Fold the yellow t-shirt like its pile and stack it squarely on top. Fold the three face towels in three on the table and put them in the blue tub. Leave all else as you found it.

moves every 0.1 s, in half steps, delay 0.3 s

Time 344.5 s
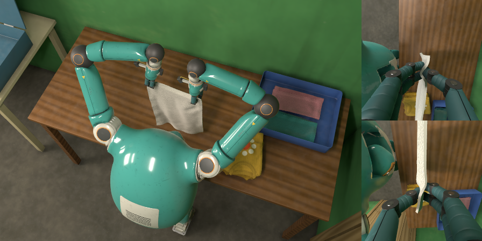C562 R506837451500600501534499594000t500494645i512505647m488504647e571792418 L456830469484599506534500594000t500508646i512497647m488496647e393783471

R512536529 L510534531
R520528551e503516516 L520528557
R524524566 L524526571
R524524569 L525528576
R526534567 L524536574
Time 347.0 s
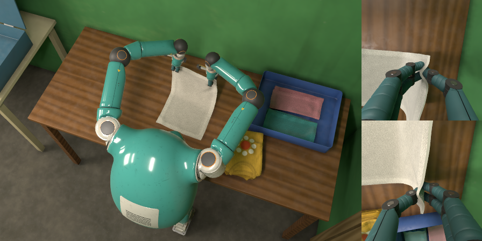C562 R530900516505599513533486593000t500494645i512505647m488504647e566828446 L480895538489598519533486593000t500508646i512497647m488496647e421819497

R515560542512500495500 L516562544512500495500
R515560542512500495500 L516564544512500495500
R514556541512498495500 L515558540512502495500
R509536526 L508536525
R503514510504500499500 L502512509504500499500
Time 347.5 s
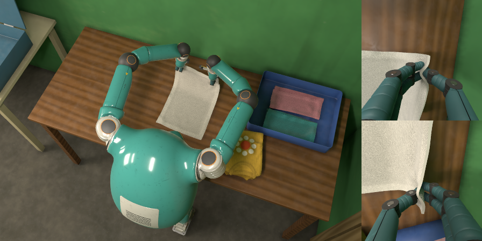C562 R534916528508597521533477592000t500494645i512505647m488504647e562838451 L484911551491596527532477592000t500508646i512497647m488496647e429831499

hold
hold
L500502500
R500494494502500499500 L497494497502500499500
R497482484507500496500 L493478485507500496500
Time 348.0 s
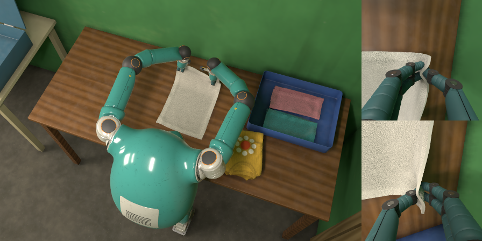C562 R535922533509596526532472591000t500494645i512505647m488504647e559844453 L486917555493595531532473591000t500508646i512497647m488496647e432837499

R495470475512500495500 L491464477513500497500e470446499
R494468471515500495500 L489460472515500495500
R493474467515500495500 L487470466513500494500
R492486462516500494500 L483484459515500493500
R489496457516500494500 L478498453515500493500
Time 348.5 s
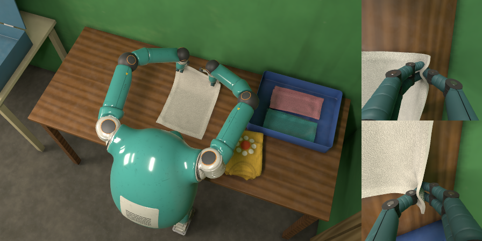C562 R534916529512594533531465588000t500494645i512505647m488504647e565838449 L485911551495592539532465588000t500508646i512497647m488496647e427828499

R487500454516500494500 L478500450515500493500
R487506454516500494500e517488486 L480508449516500491500
R487520454516500494500 L480526449516502491500
R485534452515500493500 L477540449515502493500
R485538452515500493500 L479542447513502491500e494518505
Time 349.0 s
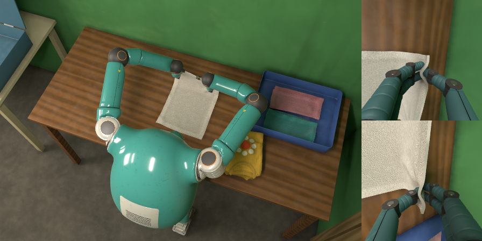C562 R531914519516587546529451582000t500494645i512505647m488504647e570834444 L481909540501587550529452583000t500508646i512497647m488496647e419821498

R486538456513500494500 L480544452512502492500e498524507
R490538464510500497500 L485546460509502492500e499532508
R491542471507500496500 L487548469508502494500e501540510
R492538475507500496500 L488546473506502495500e502540509
R492542472507500496500 L487548472506502495500e502544509
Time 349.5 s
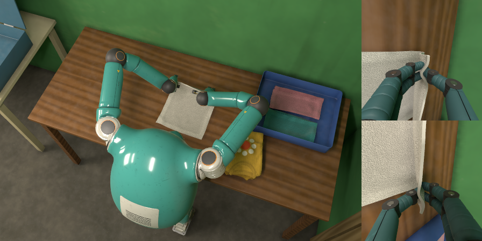C562 R527923507520579557526439575000t500494645i512505647m488504647e573838443 L476919526509579561527439575000t500508646i512497647m488496647e416823499

R494538474509502498500 L488544471506502495500e502546509
R493530480 L491536477506502495500e502538506
R497518490502500499500 L495520488
hold
hold
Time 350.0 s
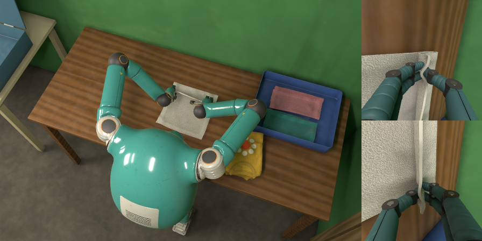C562 R525933500522575563526434570000t500494645i512505647m488504647e572847444 L473931519515575565525434571000t500508646i512497647m488496647e416834501

hold
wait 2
R500500494496500501500i500481490 L497502497493502501500
R498500491490500503500t500516490i500488493m500487492 L495502494487502500500t500483490i500512493m500513493
R497500490487500503500t500499497i500503498m500503497 L495502491486502502500t500500497i500495498m500496498
R497502490485500505500t500485500i500515500m500516499 L494502490486502502500t500513500i500483500m500484500
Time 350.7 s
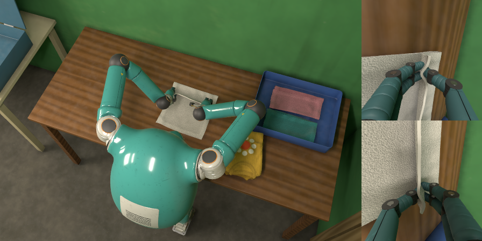C562 R524934499522575563525433570000t500494645i512505647m488504647e571849445 L473932518516574565525433570000t500508646i512497647m488496647e417837502

R498502491485500505500t500482501i500518500m500518500 L495502491486502502500t500516500i500480500m500481500
R498500491487500506500t500481502i500518501m500517501 L497502490486504502500t500516501i500482501m500482500
R495500491488500505500t500492500i500508500m500508500 L497502490484504500500t500507500i500492500m500492500
R494500490485500505500t500498500i500502500m500502500 L495502491484502500500i500498500m500498500
R494502487481500506500t500502500 L495502488481500506500t500499500e497478497
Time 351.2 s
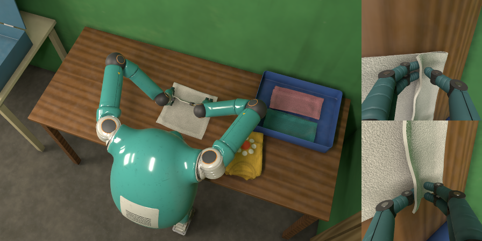C562 R524935496520582554527443577014t500484645i512515646m488515646e572847444 L472933515516582555527442577014t500517645i512485646m488485647e413834501

R495504485477500509500 L494504487477500509500e509472495
R497504484474500509500 L494504484474500509500m500501500
R495504485474500509500 L494504484474500509500
R493502485474500509500 L494502487474500509500
R493502485474500509500 L495504485474500509500
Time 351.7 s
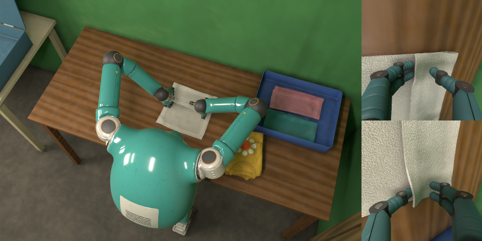C562 R522935493515590540530457585029t500476645i512523646m488522646e572844444 L470934512514590540530457585029t500523645i512477646m488477647e411829501

R494502484480500507500 L494502484480500507500
R494502484487500506500 L496500483485500505500
R494502484490498503500 L494500484490500503500e506494498
R494500484490500503500 L494500484491500505500e504496499
R494500484490500503500 L493502485491500505500
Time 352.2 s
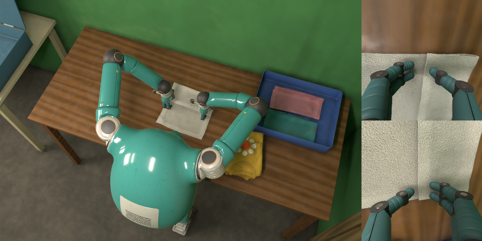C562 R521936488507598519533480592028t500477645i512523646m488522646e572842444 L469935507507598519532480592028t500523645i512477646m488478646e412826500

R495502485490500503500 L493504485490500503500
R495502485490500503500 L495500485490500503500
R493500482490500503500t500499500m500501500 L494498484490500503500t500501500m500499500
R490488469491500502500e502486496 L491488474490500503500
R486474456493500504500e505476493 L485474463493500504500
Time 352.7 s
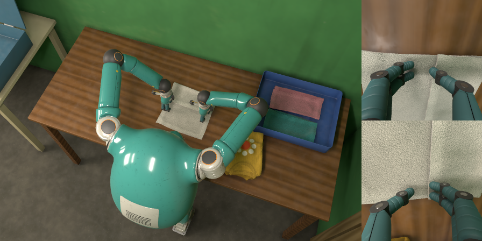C562 R519936484504599510533490594028t500477645i512523646m488522646e573842444 L467935503503599510533490594028t500523645i512477646m488478646e412826500

R483468449494500502500 L483466459494500502500
R483472446493500501500 L484472456494500502500
R487474448496500501500 L485476460496500501500e491474492
R492484447 L482484460
R493490446 L480488462
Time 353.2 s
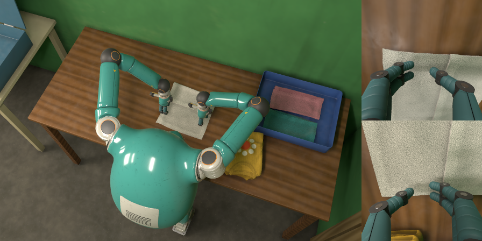C562 R516932474501600502533498594030t500476645i512523646m488523646e574839442 L464931495501600502533498594029t500524645i512477646m488477647e409823499

R491490450 L483488465
R494494468 L488494476
hold
hold
R501500502
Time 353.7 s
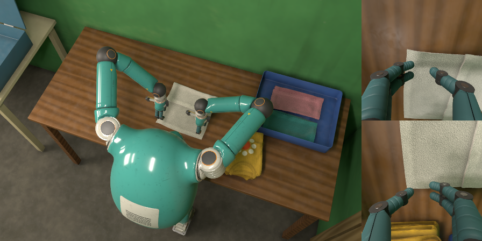C562 R513927459500600500533500594030t500476645i512523646m488523646e577836439 L459926483500600500533500594030t500524645i512477646m488477647e406818497

R500502500 L500502500
R497520500t500504499i500498499m500498499 L499520496t500496499i500503499m500503499
R496540498t500501500i500499500m500498500 L498538494t500500501i500499500m500501500
R495548497t500504499i500498500m500497500 L495546494t500496499i500503499m500503499
R494544500t500507498i500495499m500495499 L495544494t500501500i500499500m500499500e516528507
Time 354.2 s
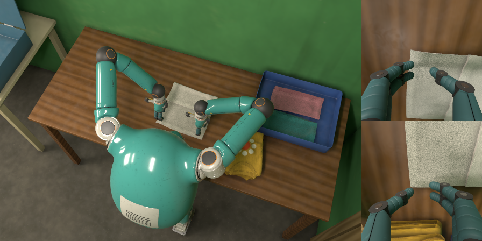C562 R513928459500600500533500594030t500476645i512523646m488523646e576837440 L459926483500600500533500594029t500524645i512478646m488477647e407819498

R497536500t500499500i500500501m500500501 L498536494i500500501m500500501
R499526498t500497501 L500526497m500499501
R499516498m500502501 L499516498
Rm500502500
Rt500497501i500502500 Lt500500501
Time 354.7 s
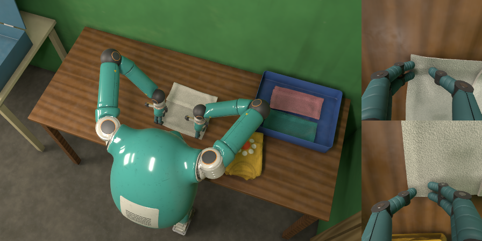C562 R511938459500600500533500594020t500482644i512519646m488519646e575843442 L458936481500600500533500594027t500522645i512479646m488479646e410825500

Ri500503501m500503501 Lt500499501
Ri500502501m500502501 Lt500497500i500501500m500501500
R501506502t500503500i500497500m500498500 L500506503t500494498i500505499m500505499
Rt500509497i500493498m500493498 L501506504t500486495i500511497m500511497
R501506504t500517494i500487496m500487496 L501506507t500480491i500517494m500517494
R502506506t500521491i500483494m500483494 L501504507t500480491i500517494m500517494
Ri500486495m500486495 L501502504t500485494i500514495m500513496
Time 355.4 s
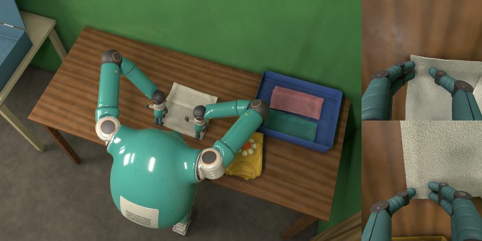C562 R511939459500600500533500594023t500480645i512520646m488520646e574844442 L458938481500600500533500594025t500521645i512480646m488480646e410826500

R503504503t500511495i500489496m500489496 L501502504
R504502505t500509497i500489497m500495499 L501502507i500512496m500511496
R502502506m500496500 Lt500489495m500512495
R502502506t500511495i500488496m500495499 L501504507t500488495i500513495m500513495
R502502506t500512494i500487495m500494498 L501504507i500513495
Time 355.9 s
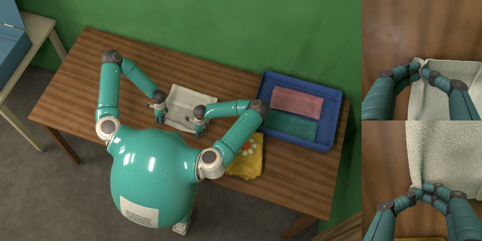C562 R512940460500600500533500594000t500495639i512509643m488504641e574845442 L459938482500600500533500594000t500507640i512490644m488490644e410827500

R505504506i500486495m500493497 L501504507
R505504506t500513494 L502504509t500487494i500514495m500514495
R504504505 Li500515494m500514494
hold
R503504503i500486494 Lt500486493m500515494
